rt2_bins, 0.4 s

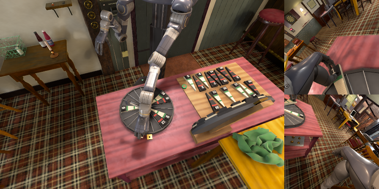R 335 -267 184, 0 0 -100, 100 0 0, 96, tips 15 -12 123, 21 106 124, 4 106 125, -13 107 122, -28 104 102. L 749 290 59, 6 2 -100, -96 -28 -6, 21, tips 16 -29 124, 25 -64 125, 6 -65 125, -10 -43 56, -22 -41 51. Base. Camera 994 475 887, -49 -31 -82, -50 86 -3

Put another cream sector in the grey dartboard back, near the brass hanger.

0 128 128 128 128 128 128 0 128 128 128 128 128 128 128 128 128 128 128 128 128 128 128 107 122 125 128 128 128 239 128 128 128 128 128 128 128 128 128 128 128 128 128 128 128 128 128 128
